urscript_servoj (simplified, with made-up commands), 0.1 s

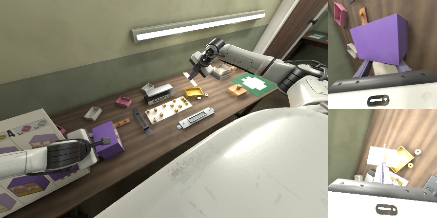R joints 49 74 -48 89 -114 66 -85, 556 -529 138, 47 -12 -87, -88 -17 -45, 1. L joints 98 26 -128 116 -137 60 18, 485 110 48, 52 -3 -85, -85 5 -52, 70. Torso joints 388. Base. Camera 135 -43 553, 54 -36 -76, -55 -84 0
right: servoj([0.8623, 1.2872, -0.8418, 1.5464, -1.9818, 1.1454, -1.4782])
right: rq_move(252)
left: servoj([1.7129, 0.4516, -2.2420, 2.0297, -2.3831, 1.0512, 0.3114])
left: rq_move(115)
set_torso([0.388])
set_base([0.000, 0.000, 0.0000])

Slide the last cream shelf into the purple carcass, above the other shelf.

right: servoj([0.8518, 1.3129, -0.8016, 1.6125, -1.8937, 1.2043, -1.1854])
right: rq_move(255)
left: rq_move(116)
